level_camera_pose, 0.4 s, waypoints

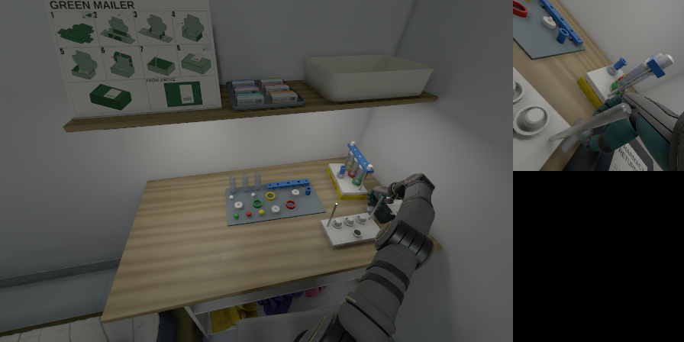R 500 645 553, 1 100 -7, -21 7 98, 32, tips 13 17 105, 18 62 105, 3 61 105. Base. Camera 709, 0 64 77, 100 0 0
R625661388501600493479507598032t500500500i500500500m500500500 B500500500

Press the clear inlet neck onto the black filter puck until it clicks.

R625666388501600493482507598028t500504500i500498500m500497500
